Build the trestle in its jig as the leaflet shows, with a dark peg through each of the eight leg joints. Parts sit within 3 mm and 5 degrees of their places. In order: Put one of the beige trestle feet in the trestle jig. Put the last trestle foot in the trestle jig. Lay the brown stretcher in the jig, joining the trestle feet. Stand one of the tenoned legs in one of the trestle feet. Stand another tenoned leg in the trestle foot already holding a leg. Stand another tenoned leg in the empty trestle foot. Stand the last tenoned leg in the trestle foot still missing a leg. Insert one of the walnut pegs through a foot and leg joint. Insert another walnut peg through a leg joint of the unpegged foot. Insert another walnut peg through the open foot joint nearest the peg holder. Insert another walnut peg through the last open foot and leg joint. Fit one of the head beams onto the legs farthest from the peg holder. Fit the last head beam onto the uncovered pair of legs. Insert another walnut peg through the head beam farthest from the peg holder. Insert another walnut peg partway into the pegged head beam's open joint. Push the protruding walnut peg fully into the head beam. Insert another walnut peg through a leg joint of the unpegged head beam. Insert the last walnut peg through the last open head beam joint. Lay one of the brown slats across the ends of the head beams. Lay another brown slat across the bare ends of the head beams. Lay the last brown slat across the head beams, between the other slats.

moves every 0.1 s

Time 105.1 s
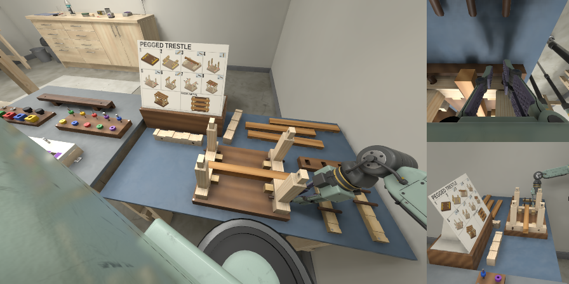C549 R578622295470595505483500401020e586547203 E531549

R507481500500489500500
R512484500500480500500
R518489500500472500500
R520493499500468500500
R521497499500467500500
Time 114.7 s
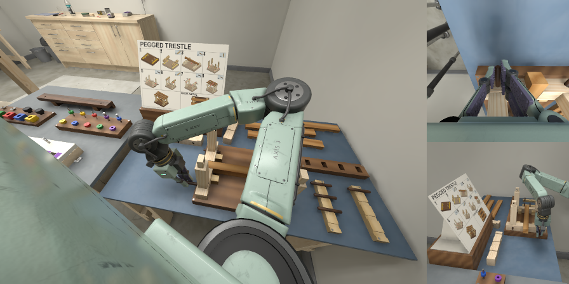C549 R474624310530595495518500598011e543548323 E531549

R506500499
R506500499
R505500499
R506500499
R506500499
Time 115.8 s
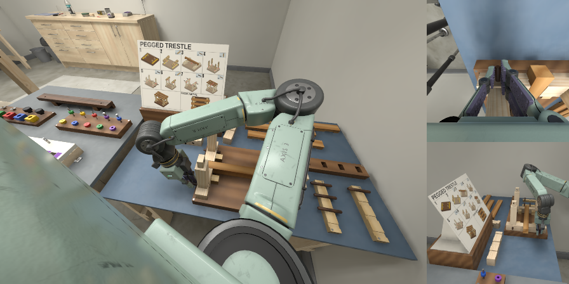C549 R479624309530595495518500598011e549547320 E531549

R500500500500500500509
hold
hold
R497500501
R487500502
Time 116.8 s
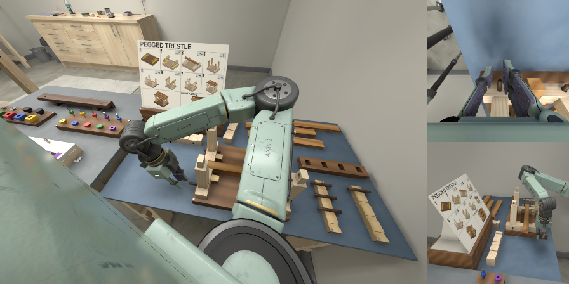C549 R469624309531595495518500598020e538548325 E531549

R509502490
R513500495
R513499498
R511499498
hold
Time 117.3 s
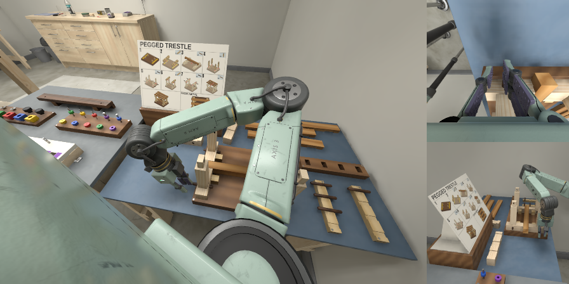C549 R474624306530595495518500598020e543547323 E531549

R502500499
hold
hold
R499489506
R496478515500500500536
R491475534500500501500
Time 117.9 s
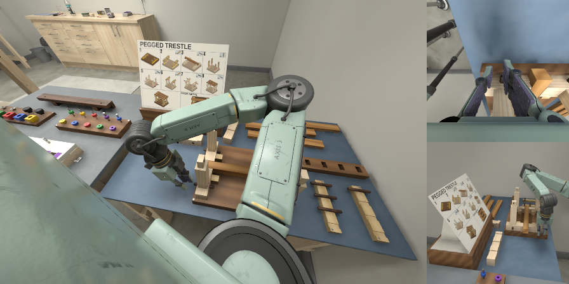C549 R474620308530595495518500598020e544545322 E531549

R486480551
R483489563500500501500
R481496567501500502500
R481502569
R481505569501500502500
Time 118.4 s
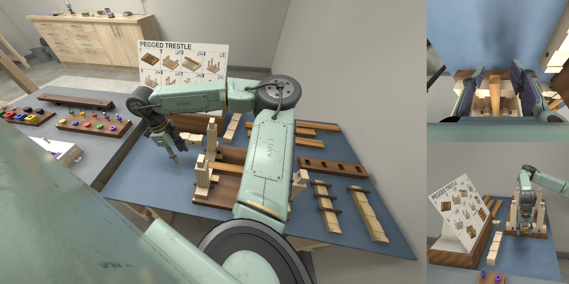C549 R465615339528596494518501598056e537547325 E531549

R481507569
R482507565502499502500
R484506559
R486505551
R489504538502500501500
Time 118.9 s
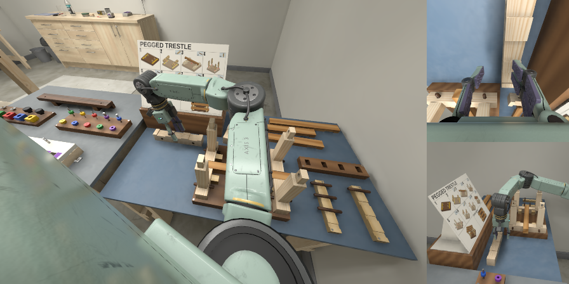C549 R457617370525597494518501598056e521554331 E531549

R493503525
R497501513
hold
hold
hold
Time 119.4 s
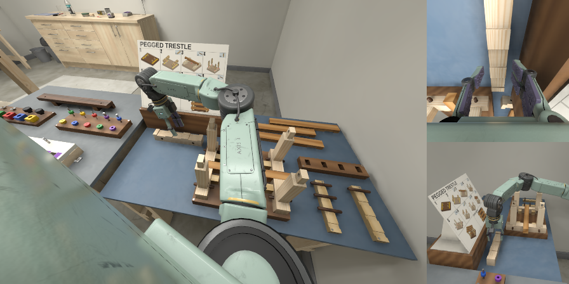C549 R455618377525597496518500598056e517555332 E531549

R499512500
R499523500
R500532500
R500530501
R500524500
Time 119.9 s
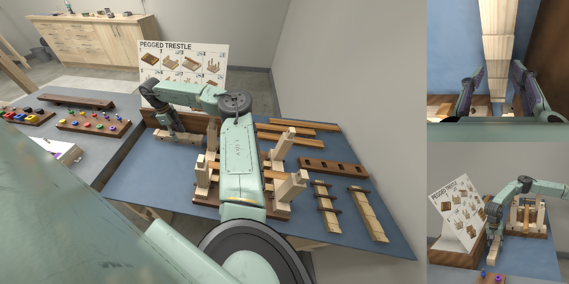C549 R455629377525597496518500598056e517561333 E531549

R500516500500500500476
R500507500
hold
hold
hold
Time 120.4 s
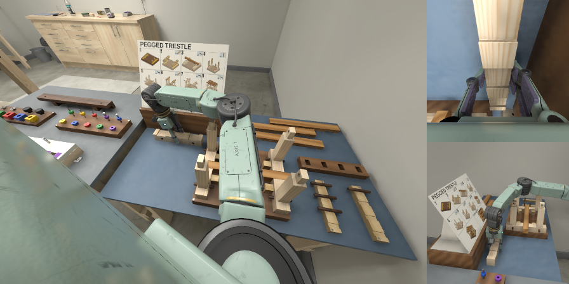C549 R455633377525597496518500598044e516563333 E531549

hold
R500498500
R500486500
R500471499
R501451498500498500500
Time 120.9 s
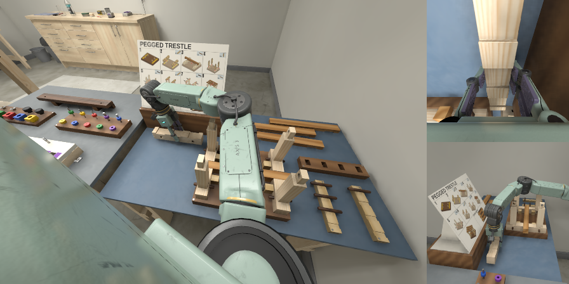C549 R455628377525597496518500598044e517560332 E531549

R503437496500496500500
R506430493500493500500
R509430489500490500500
R513434484499486499500
R517438479499482499500
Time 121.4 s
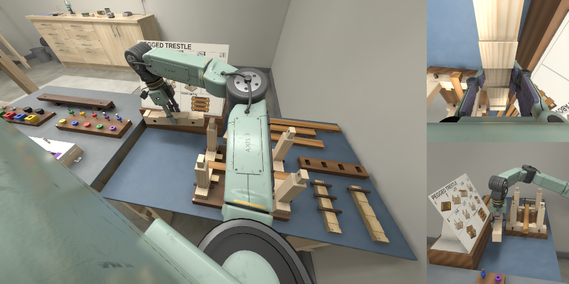C549 R459594373525597500503499600044e522543327 E531549

R523442473499476499500
R528447468500470499500
R530458464500467499500e542482478
R531469463499467498500
R532477462499466498500
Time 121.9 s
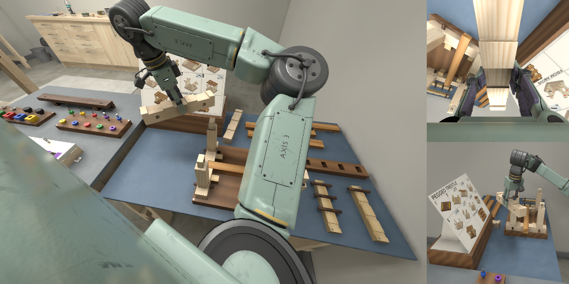C549 R473570356523596514452499588044e541531316 E531549

R531482462499466499500
R531485461500465499500
R531488463500466499500e545510475
R530493464500467499500e544510471
R528499466499469499500e543509467
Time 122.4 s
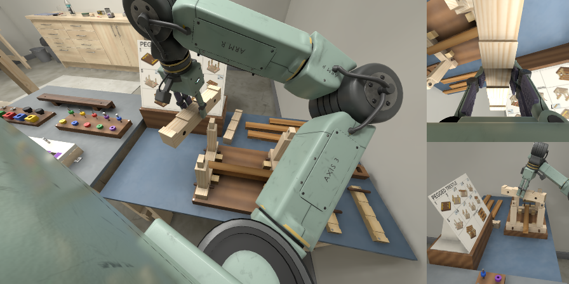C549 R488562336512596526410499544044e564534303 E531549

R522508473499475500500e535510470
R516516480499482500500e527516480
R508521489499490500500e516516491
R503520496e509507493
R500512499e504499494
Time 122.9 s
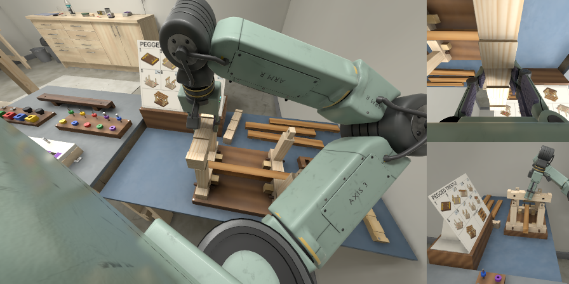C549 R495570328505596528402500518044e576540293 E531549

hold
R500499500
hold
hold
R500500500
R500501500
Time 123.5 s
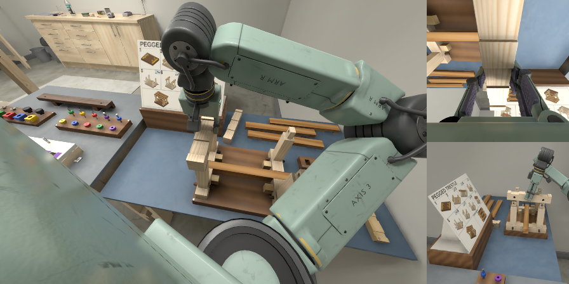C549 R495571328505596528402500518044e577539293 E531549

R500503500
R500505500
R500505500
R500504500
R500502500
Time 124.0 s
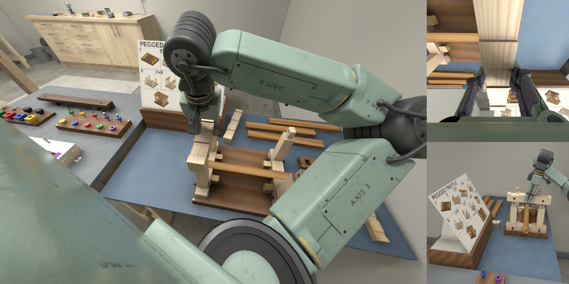C549 R495573328505596528402500518044e577540293 E531549

R500502500
R500502500499500500500
R500504500
R500504500499500501500
R500505500
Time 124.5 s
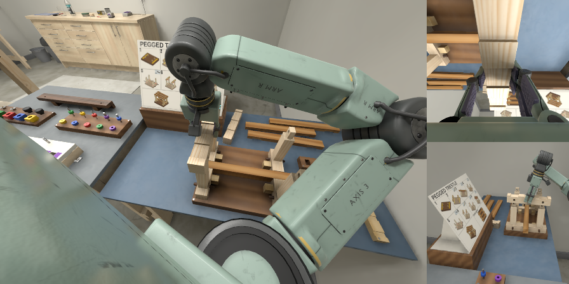C549 R495575328505596527402500518044e578541293 E531549

R500505500499500500500
R500506500
R500505500
R500505500
R500505500
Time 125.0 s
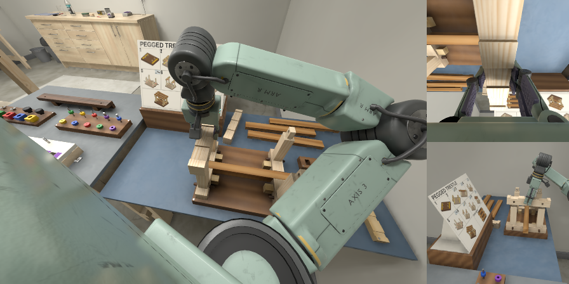C549 R495578328505596526402500518044e578543293 E531549

R500506500499500501500
R500505500
R500505500
R500505500
R500504500
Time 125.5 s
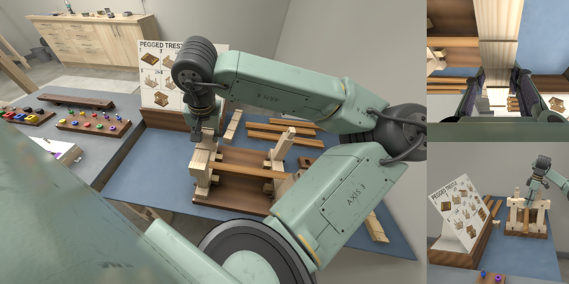C549 R496581328504597525402499518044e579544294 E531549

hold
hold
R500501500500500500514
R500499500
R500490500
R500479500
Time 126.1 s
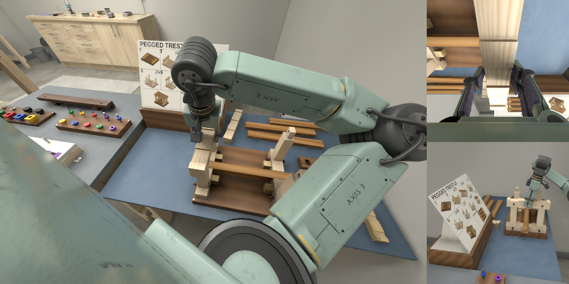C549 R496580328504597525402500518055e578544293 E531549

R500471500
R502469501499500500500
R511470503497501500500
R524473507494502501500e506492486
R539483518489504502500e511490476
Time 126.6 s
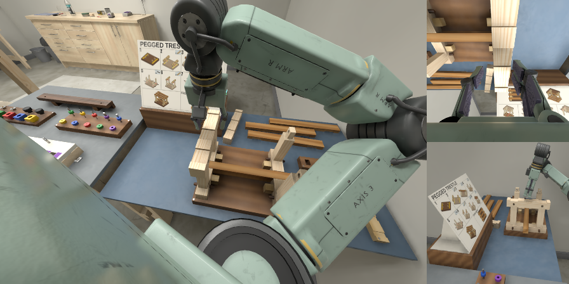C549 R500565329504598521402500519058e578539290 E531549

R548493531486505503497e510495480
R546503544485505503500
R538510554485506503500e492503515
R527515560485506503500e481497526
R519515563486506503500e472500537
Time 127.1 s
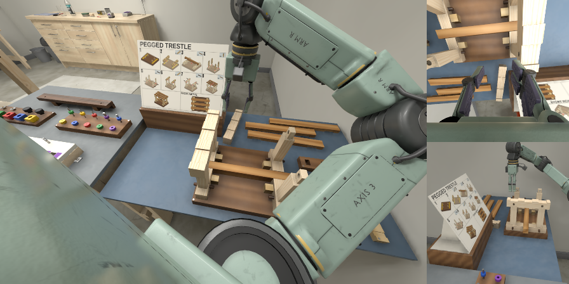C549 R521566352497600493404500529055e577538292 E531549

R513516564488505504500
R509519563489504503500e459511546
R508524561493503502500e455509544
R508529559e455511540
R507540553500500499500e459520534
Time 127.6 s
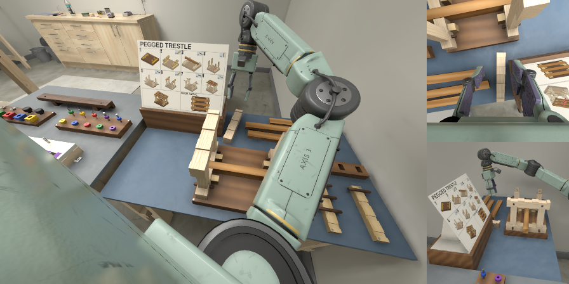C549 R527577384490597476406499535055e556543315 E531549

R505550545501500499500e466526529
R504561535
R503564524
R501562515
R499553508
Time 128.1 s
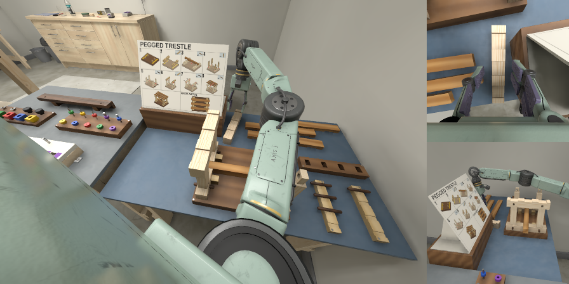C549 R529606400490597476406499535055e545558325 E531549

R499539503
R500526501
R500513501
hold
hold
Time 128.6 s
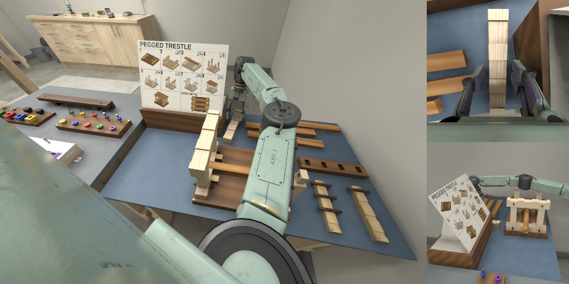C549 R529618401491597477406500535055e547564325 E531549

R499500500
hold
hold
R500511500
R500522500
R501531500
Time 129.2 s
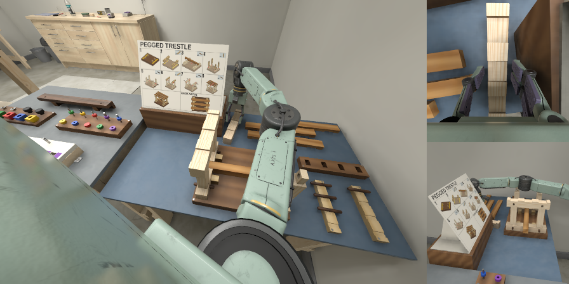C549 R529624401491597477406500535055e547566325 E531549

R501531500
R500525499
R500516500500500500477
R500507500
hold
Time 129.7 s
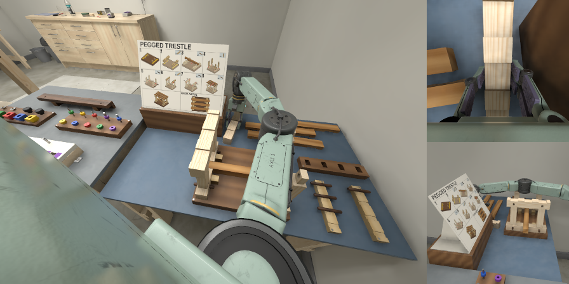C549 R529633400491597476406500535044e548572325 E531549

R500500500
hold
hold
R500498500
R500486500
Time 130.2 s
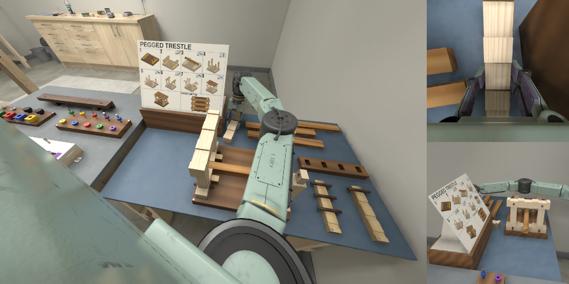C549 R529633400491597476406500535044e548572325 E531549

R500470500
R500450499500502500500
R500437497500504500500
R501430495500506500500
R502430493500509500500
